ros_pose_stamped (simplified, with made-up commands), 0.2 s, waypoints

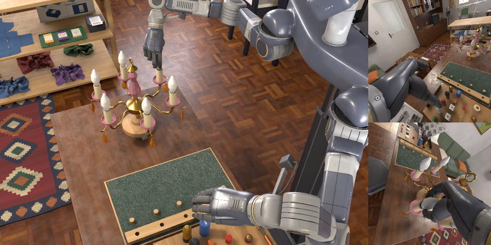R 417 -507 244, 0 -4 -100, 42 91 -4, 30, tips 15 23 124, 24 68 126, 6 68 125, -10 40 66, -21 39 59. L 487 308 432, -7 -41 -91, -85 50 -16, 96, tips 15 12 123, 21 -106 124, 4 -106 125, -13 -107 122, -28 -104 102. Base. Camera 733 751 1217, -22 -66 -72, -95 32 0
right_pose: {position: {x: 0.4167, y: -0.5075, z: 0.2442}, orientation: {x: 0.216, y: 0.976, z: -0.019, w: 0.002}}
right_gripper: {position: 0.0298}
right_thumb: {thumb_x: 0.0152, thumb_y: 0.0234, thumb_z: 0.1241}
right_index: {index_x: 0.0238, index_y: 0.0680, index_z: 0.1258}
right_middle: {middle_x: 0.0063, middle_y: 0.0683, middle_z: 0.1253}
right_ring: {ring_x: -0.0095, ring_y: 0.0403, ring_z: 0.0659}
right_little: {little_x: -0.0210, little_y: 0.0387, little_z: 0.0594}
left_pose: {position: {x: 0.4870, y: 0.3082, z: 0.4319}, orientation: {x: 0.470, y: -0.856, z: 0.168, w: 0.134}}
left_gripper: {position: 0.0960}
left_thumb: {thumb_x: 0.0151, thumb_y: 0.0120, thumb_z: 0.1231}
left_index: {index_x: 0.0211, index_y: -0.1057, index_z: 0.1242}
left_middle: {middle_x: 0.0040, middle_y: -0.1062, middle_z: 0.1253}
left_ring: {ring_x: -0.0125, ring_y: -0.1069, ring_z: 0.1215}
left_little: {little_x: -0.0281, little_y: -0.1044, little_z: 0.1022}
base: {forward: 0.0000, left: 0.0000, turn_left: 0.000}

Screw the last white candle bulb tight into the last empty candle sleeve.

right_pose: {position: {x: 0.4171, y: -0.5078, z: 0.2443}, orientation: {x: 0.139, y: 0.990, z: -0.022, w: -0.002}}
right_gripper: {position: 0.0134}
right_thumb: {thumb_x: 0.0152, thumb_y: 0.0304, thumb_z: 0.1231}
right_index: {index_x: 0.0228, index_y: 0.0640, index_z: 0.1248}
right_middle: {middle_x: 0.0063, middle_y: 0.0653, middle_z: 0.1243}
right_ring: {ring_x: -0.0095, ring_y: 0.0403, ring_z: 0.0649}
right_little: {little_x: -0.0207, little_y: 0.0386, little_z: 0.0593}
left_pose: {position: {x: 0.4868, y: 0.3084, z: 0.4322}, orientation: {x: 0.470, y: -0.856, z: 0.168, w: 0.134}}
